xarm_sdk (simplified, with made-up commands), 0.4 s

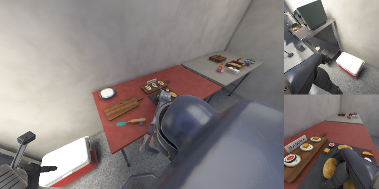R 346 -654 27, 56 -17 -81, -29 -96 0, 59, tips 15 -4 124, 15 97 125, 6 44 74, -10 40 66, -21 39 60. L 433 130 173, 18 -21 -96, -73 -68 1, 96, tips 15 12 123, 21 -106 124, 4 -106 125, -13 -107 122, -28 -104 102. Base. Head -51 43. Camera 85 -65 623, 46 -57 -68, -78 -63 0
right.set_servo_cartesian([345.5, -654.2, 26.5, -179.8, -36.1, -16.8])
right.set_gripper_position(525)
right.move_thumb(15.2, -3.8, 124.4)
right.move_index(15.1, 97.3, 125.2)
right.move_middle(6.0, 43.6, 74.3)
right.move_ring(-9.7, 39.8, 65.9)
right.move_little(-21.2, 39.4, 59.6)
left.set_servo_cartesian([433.0, 130.2, 173.2, 179.2, -16.1, -46.6])
left.set_gripper_position(850)
left.move_thumb(15.0, 12.0, 123.1)
left.move_index(21.1, -105.6, 124.2)
left.move_middle(4.0, -106.2, 125.3)
left.move_ring(-12.6, -106.9, 121.5)
left.move_little(-28.2, -104.4, 102.2)
base.move(0.0, 0.0, 0.0)
head.move(-51.0, 42.7)

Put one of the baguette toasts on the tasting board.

right.set_servo_cartesian([345.4, -653.7, 23.1, -179.8, -36.1, -16.8])
right.set_gripper_position(521)
right.move_thumb(15.2, -3.6, 123.9)
right.move_index(15.1, 96.8, 125.0)
right.move_middle(6.7, 43.2, 74.5)
right.move_little(-21.0, 39.5, 59.5)
left.set_servo_cartesian([433.0, 130.3, 173.2, 179.3, -16.1, -46.6])
base.move(-0.1, -0.1, 0.0)
